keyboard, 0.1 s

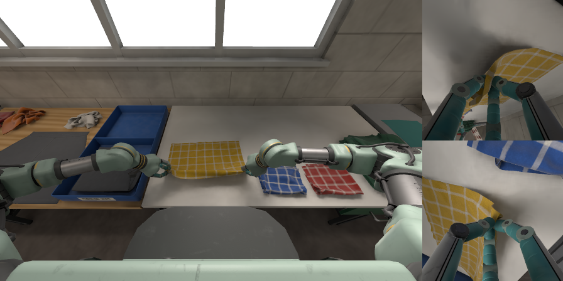R 176 601 339, -14 95 28, -32 23 -92, 0, tips 0 -5 146, 2 10 147, -8 -2 148. L -212 599 340, 38 87 30, -76 12 64, 0, tips 0 6 147, 7 -5 149, -6 -2 148. Base. Head 0 49. Camera 1502, 0 75 66, 100 0 0

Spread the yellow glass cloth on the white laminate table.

R> d1 f2 s6 z42 L> f2 s5 z43
